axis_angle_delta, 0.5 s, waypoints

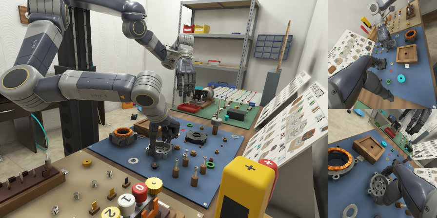R 483 -123 27, 0 0 -100, -7 100 0, 70, tips 15 6 124, 24 91 125, 6 92 125, -10 40 62, -21 40 56. L 410 140 155, 0 0 -100, -56 83 0, 96, tips 15 12 123, 21 -106 124, 4 -106 125, -13 -107 122, -28 -104 102. Base. Camera 764 -585 332, -49 82 -32, 85 53 6

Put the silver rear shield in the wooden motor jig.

right position: -0.6 0.6 2.6; rotation: 0.04 0.01 -1.00 0.8; gripper: 5.6; thumb: 0.1 2.2 -0.2; index: -0.1 -1.1 0.0; middle: 0.0 -1.1 -0.1; ring: 0.0 0.0 -0.4; little: 0.0 0.1 -0.3
left position: 0.0 0.0 0.0
base: 0.0 0.0 0.0
